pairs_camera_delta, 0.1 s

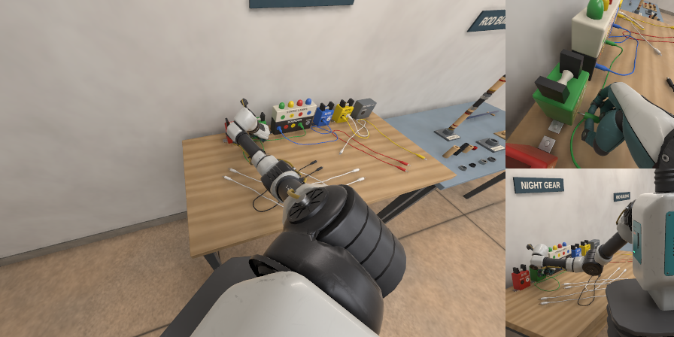R 22 -163 918, -24 32 92, 95 -13 29, 1, tips 17 35 106, 19 57 108, 7 45 62, -10 43 56, -22 42 51. Base. Head -51 49. Camera 627, 1 -65 -76

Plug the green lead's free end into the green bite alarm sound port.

position x=-2 y=-5 z=+3 rotation rx=+0.2 ry=+0.0 rz=+0.0 grip=-1 thumb thumb_x=+1 thumb_y=+4 thumb_z=-2 index index_x=+1 index_y=-5 index_z=-3 middle middle_x=+0 middle_y=+0 middle_z=+0 ring ring_x=-1 ring_y=+0 ring_z=+0 little little_x=+0 little_y=+0 little_z=+0 | base forward=+0 left=+0 turn_left=+0.0
